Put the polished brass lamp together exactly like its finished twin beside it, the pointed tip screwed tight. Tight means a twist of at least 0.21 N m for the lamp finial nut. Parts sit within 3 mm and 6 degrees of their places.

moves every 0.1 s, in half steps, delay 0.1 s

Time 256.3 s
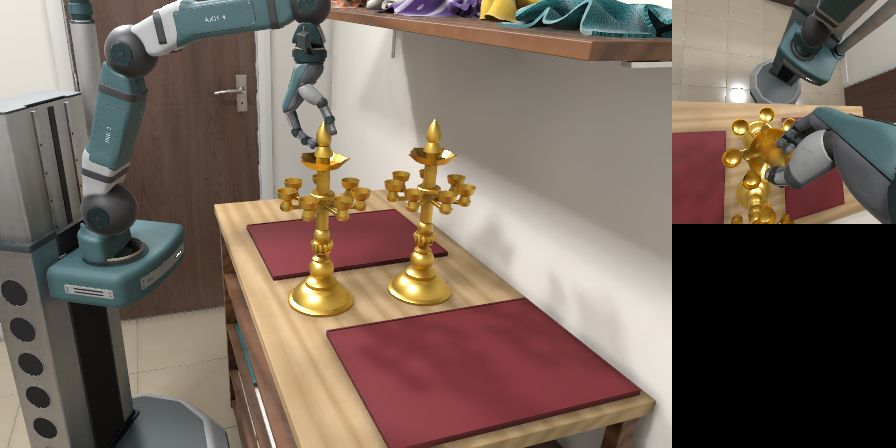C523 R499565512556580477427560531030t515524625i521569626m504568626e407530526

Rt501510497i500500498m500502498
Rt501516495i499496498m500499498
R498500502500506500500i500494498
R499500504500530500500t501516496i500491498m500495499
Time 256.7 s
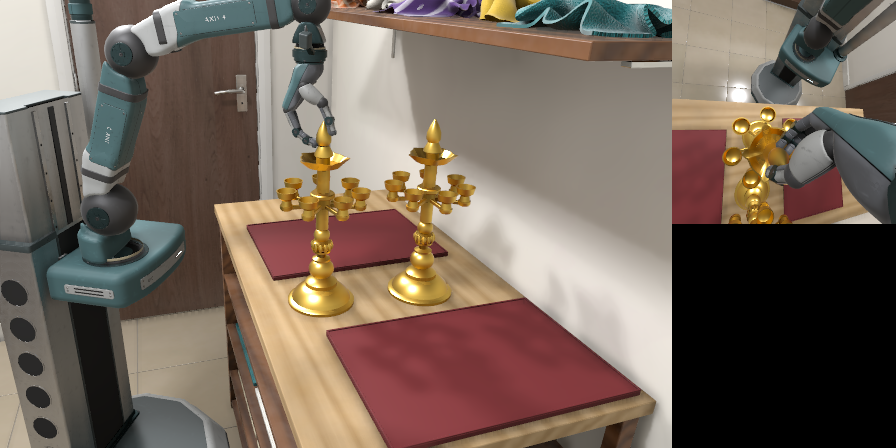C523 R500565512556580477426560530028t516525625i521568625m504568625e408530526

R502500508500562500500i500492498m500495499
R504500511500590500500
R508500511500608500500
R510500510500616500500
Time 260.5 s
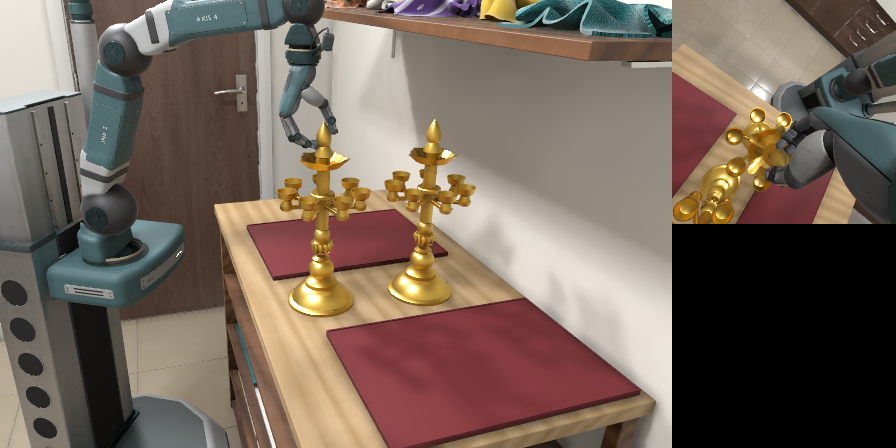C523 R499565511559580511422560485031t515522625i521568625m504568625e405530525

hold
Rt500499500i500501500m500501500
R502500500500494500500i500501500m500501500
R504500497500468500500i500502500m500501500
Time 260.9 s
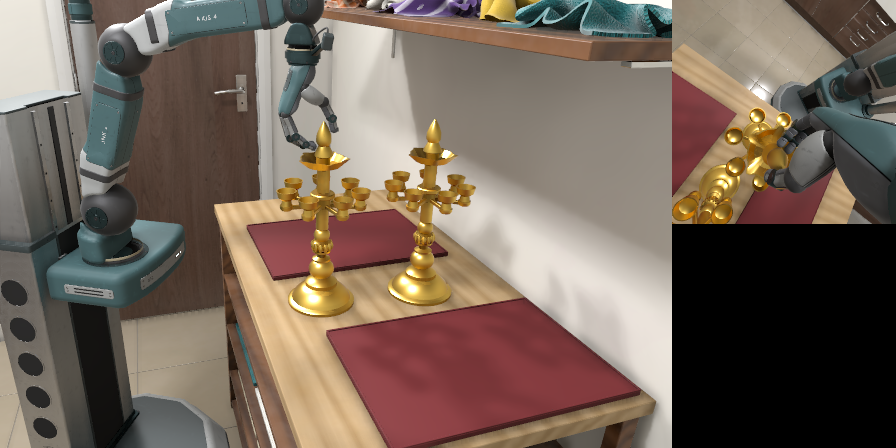C523 R499565512559580512422560485038t515520624i521572625m504572625e405530525

R503500493500438500500
R506500491500412500500
R508500490500394500500m500501500
R513502491500384500500
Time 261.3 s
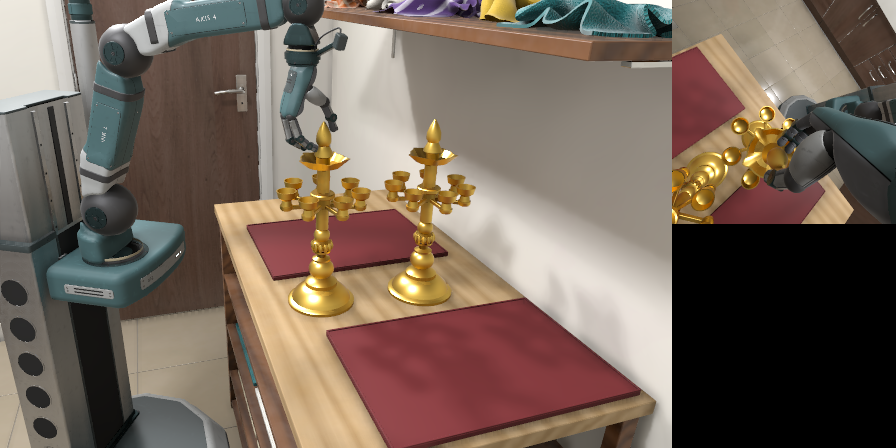C523 R500565511550580534434560455039t515519624i521574625m504573625e406530524

R513500493500382500500
R514500497500384500500
R512500500500384500500
R513500504500384498500
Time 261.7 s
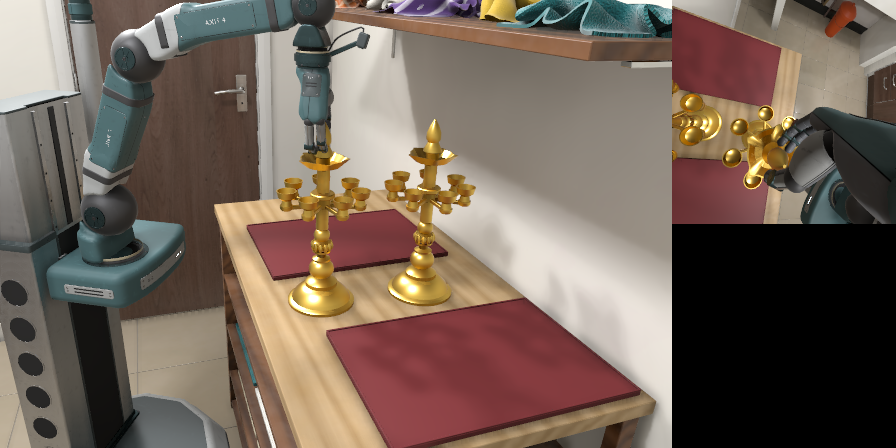C523 R501565511507580560490560421040t515519624i521574625m504574625e413532522

R511500506500382498500
R510500510500382500500
R508500511500384500500
R506500511500384500500
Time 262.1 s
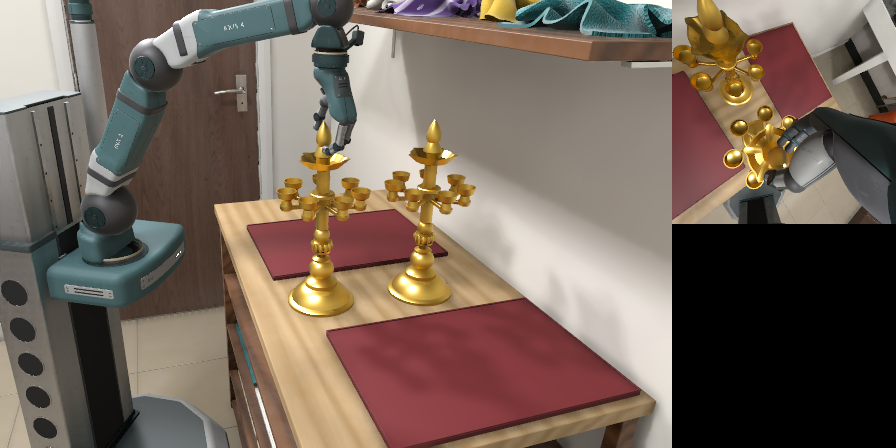C523 R501565512459580544554560441040t515519624i521574625m504574625e422536520

R503500514500384500500
R501500514500384500500
R496500513500384500500
R494500511500384500500
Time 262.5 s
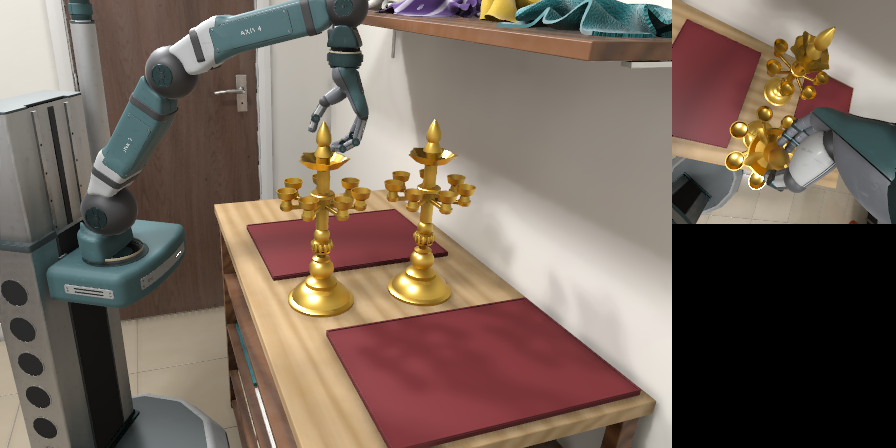C523 R502565513440580499580560502040t515519624i521574625m504574625e428539521

R492500512500384500500
R490500510500382500500
R487498507500384500500
R486500503500384500500
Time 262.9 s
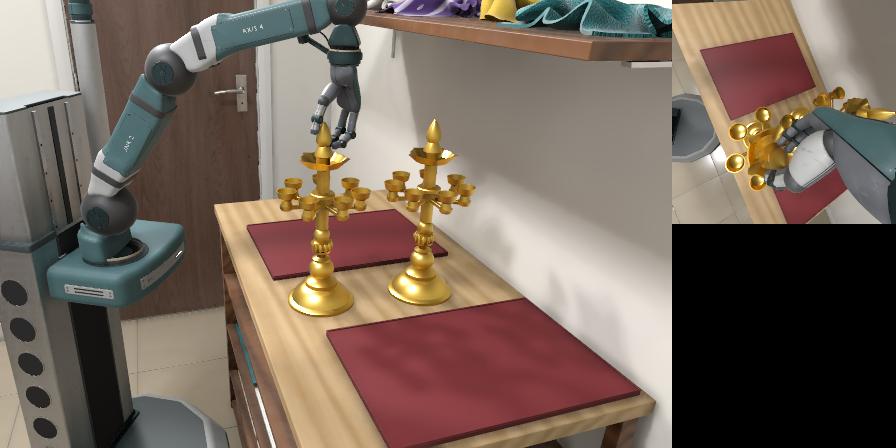C523 R501565513462580454551560562040t515519624i521574625m504574625e426538525

R488500500500384500500
R485500499500384502500
R487498496500384502500
R489498494500382500500
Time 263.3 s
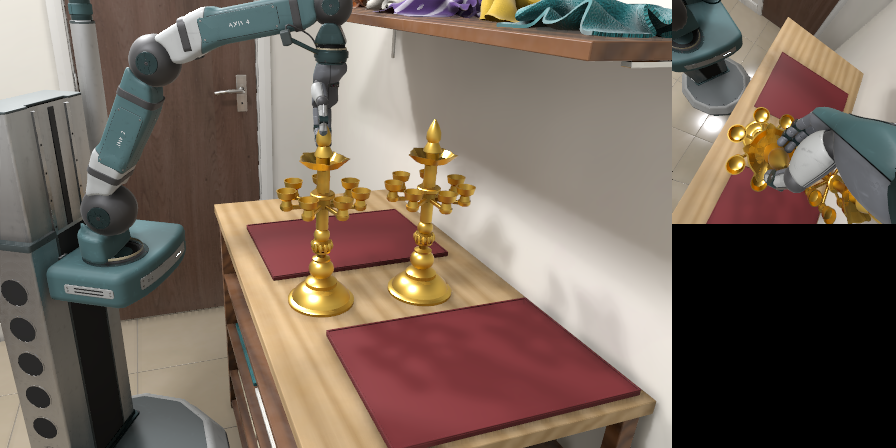C523 R500565513510580441487560579040t515519624i521574625m504574625e417534526

R490500492500386500500
R492500489500400500500
R496500491500420500500t500506500i500495500m500495500
R499500496500454500500t500512500i500489500m500489500
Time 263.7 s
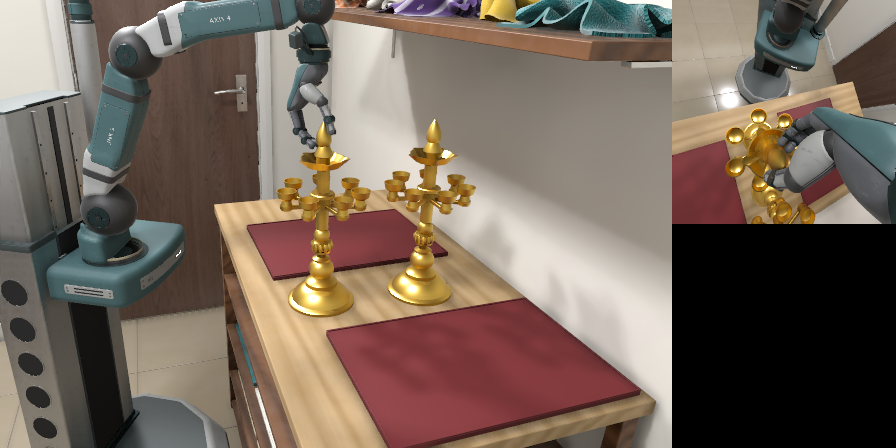C523 R499565512550580466434560545040t515519624i521574625m504574625e409531526

R500500500500484500500t500511500i500489500m500489500
R500500500t500501500i500502500m500502500
Rt500506498i499501499m501504499
Rt501512496i499496498m501502499
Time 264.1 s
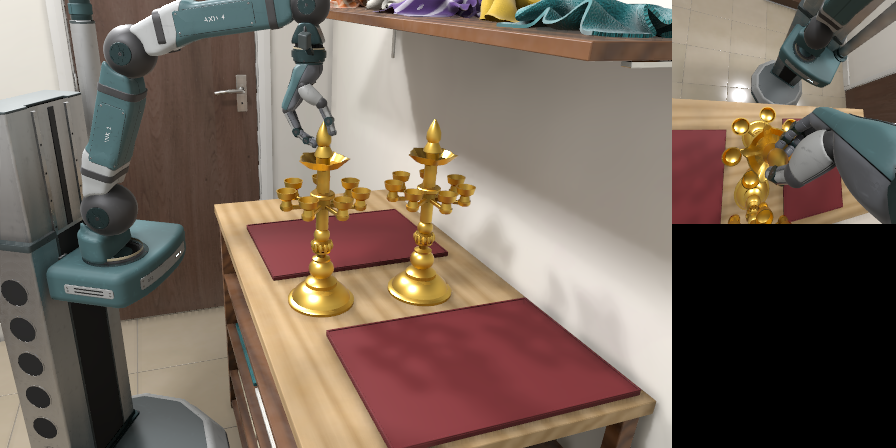C523 R499565512556580477426560530028t515524625i522567626m504566625e407530526

R498500500500506500500t501514496i499494498m500498499
R499500504500532500500t501515496i500492498m500495499
R502500508500562500500
R504500511500590500500
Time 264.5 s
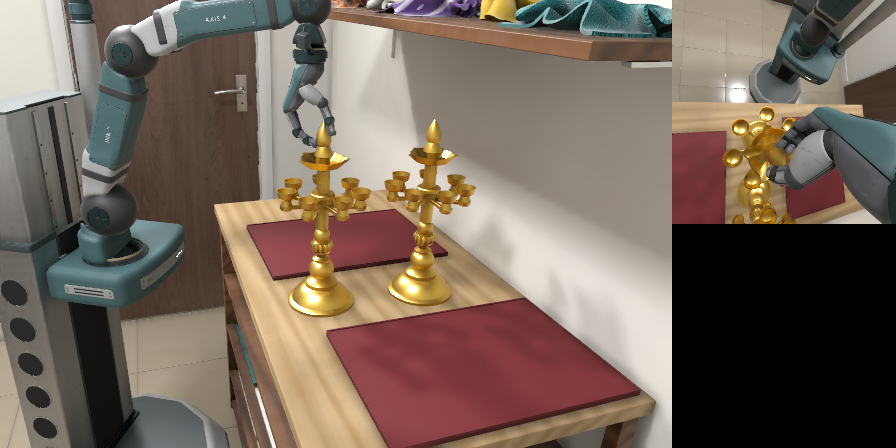C523 R500565512553580472429560537027t515525624i521567624m504567624e408530526

R508500511500608500500
R510500510500616500500
R512500508500618500500
R513500504500616500500
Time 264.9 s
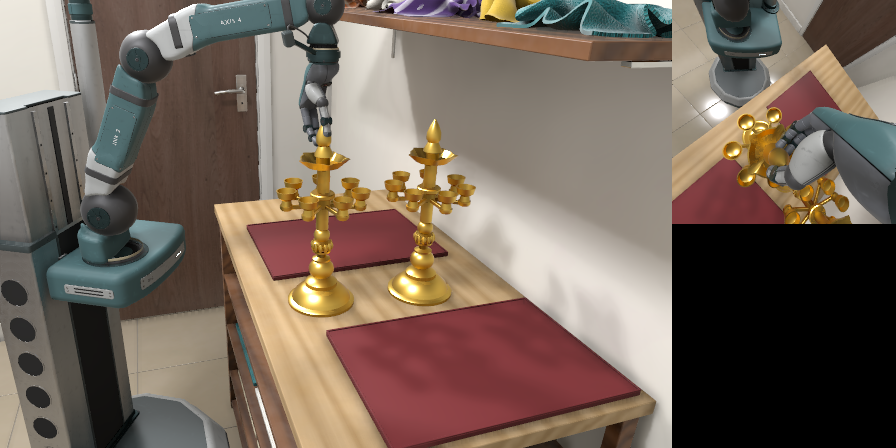C523 R500565513521580444472560575026t514525624i521566624m504567624e415533526

R515500501500616500500
R514500497500616500500
R511500494500618498500
R511500492500618498500
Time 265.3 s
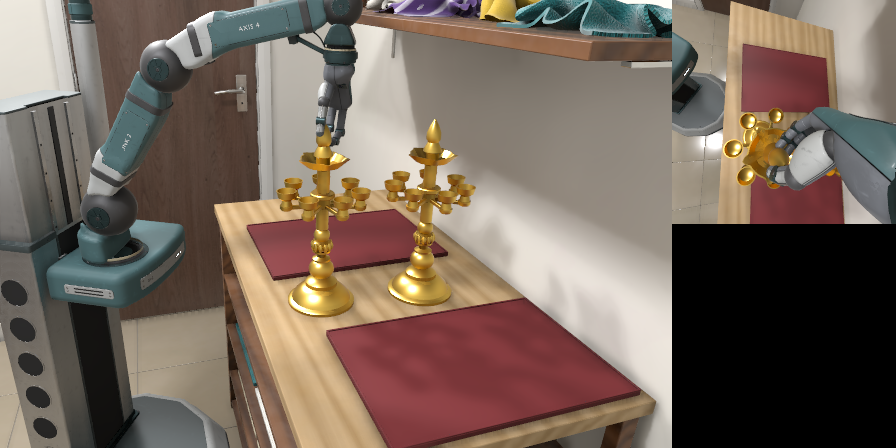C523 R501565513471580447538560570026t514526624i521567625m504567624e425537525

R508500490500616500500t503515496
R506500487500616500500
R503500485500616500500
R499500486500616500500
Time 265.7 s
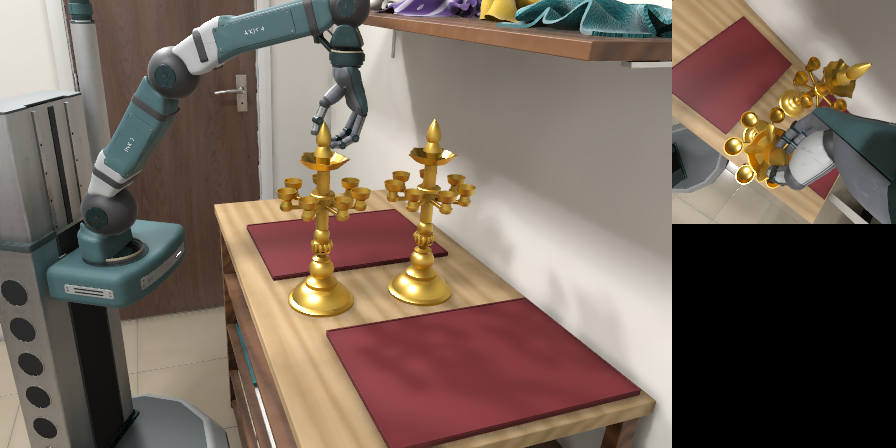C523 R501565513441580487578560517026t515526624i521567625m504567624e428539522

R497500486500618500500
R493500487500618500500
R491500487500616500500
R490500490500616500500
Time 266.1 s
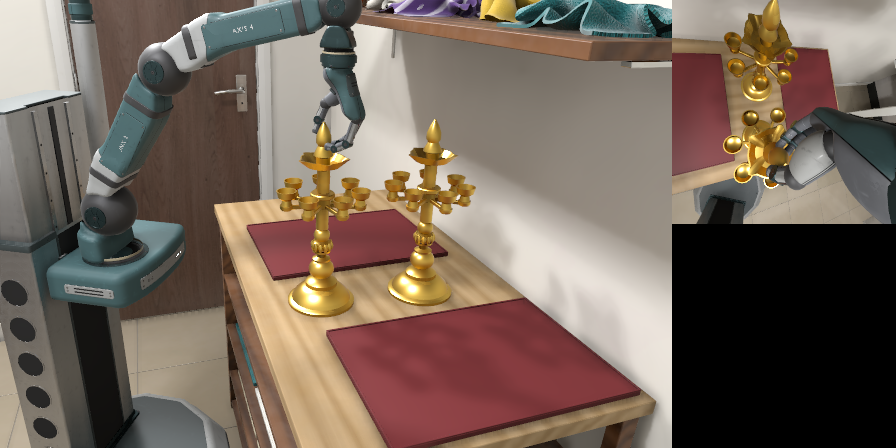C523 R501565512452580536564560452026t515526624i522567625m504567624e423537520

R486500493500616500500
R487500494500616500500
R485500497500618500500
R484500501500618502500
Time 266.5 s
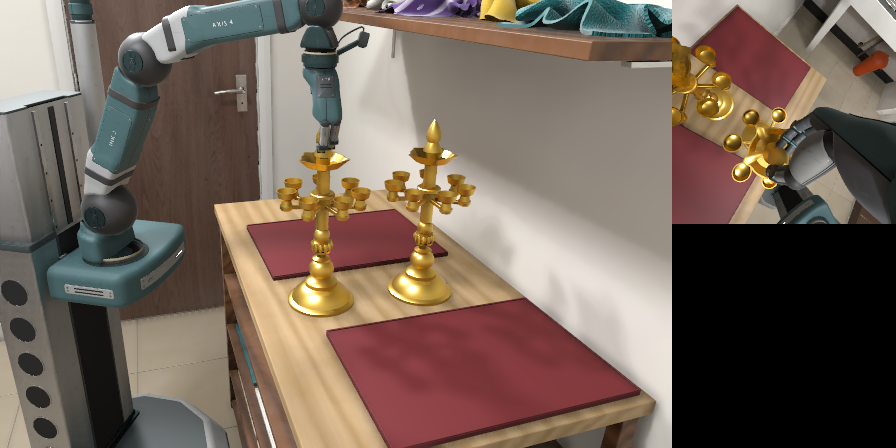C523 R501565511496580560506560420026t516526624i522567625m504567624e414533521

R486500503500616502500
R487500507500616500500
R487500509500614500500
R489500508500600502500
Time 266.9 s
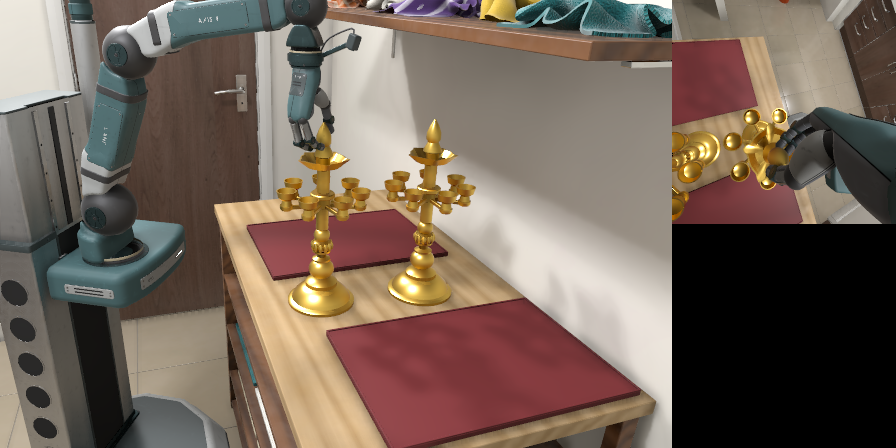C523 R500565511543580542444560444026t516526624i522567625m504567624e407530524

R493500507500580502500
R495500505500546500500
R496500503500516500500
hold
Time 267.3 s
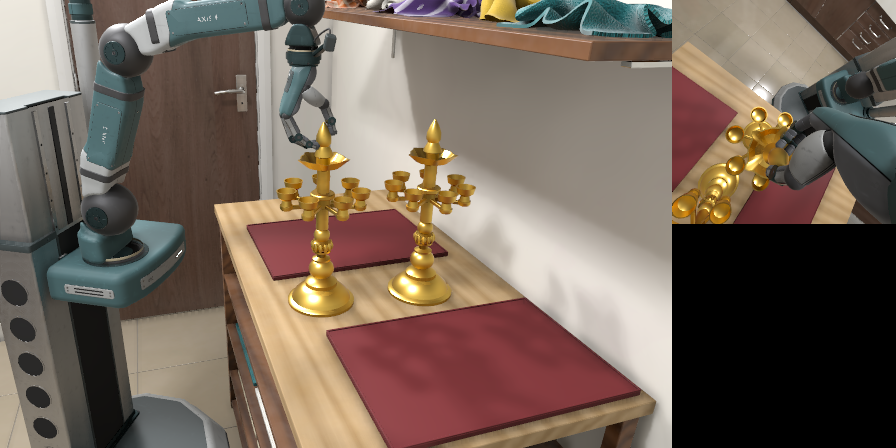C523 R500566512559580512422560484026t516525624i522566625m504567624e405530525

hold
Rt501507499i499496500m500499500
Rt500499500i500499500m500499500
Rt500498500i500502500m500502500
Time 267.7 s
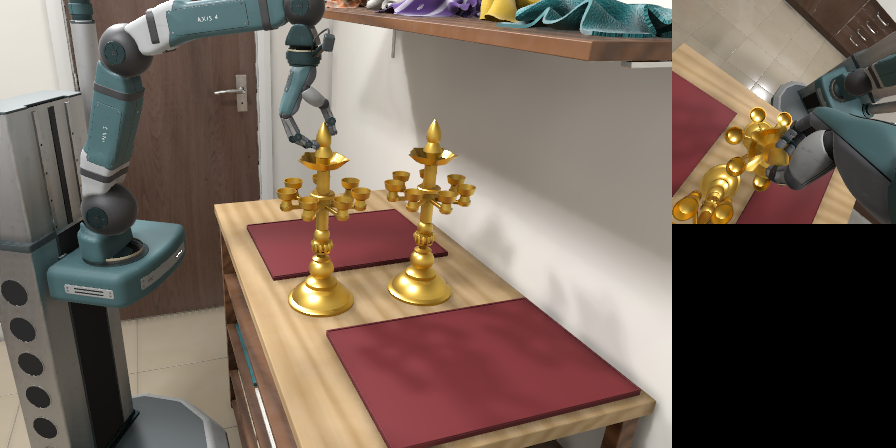C523 R500566512559580512422560485027t516525624i521566625m504567624e405530525

Rt500497500i500505500m500505500
hold
Ri500502500
hold
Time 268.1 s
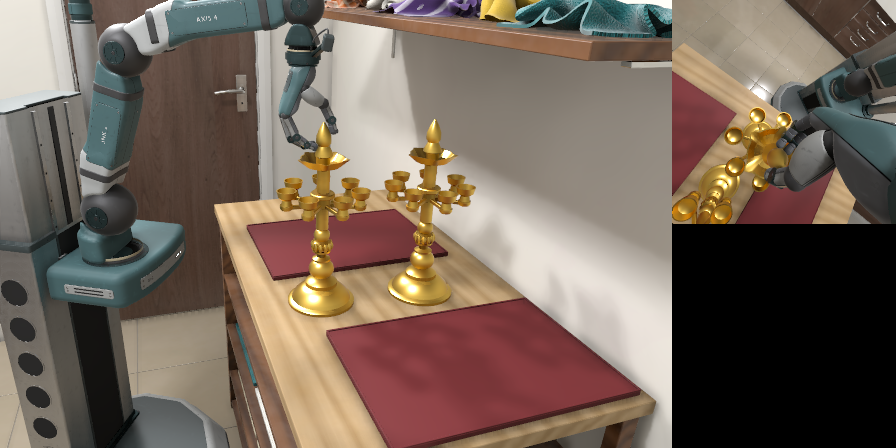C523 R499566512559580512422560484033t515521624i521570625m504570624e405530525

hold
R502500498500484500500t500499500i500502500m500501500
R503500493500454500500m500502500
R504500491500424500500i500502500
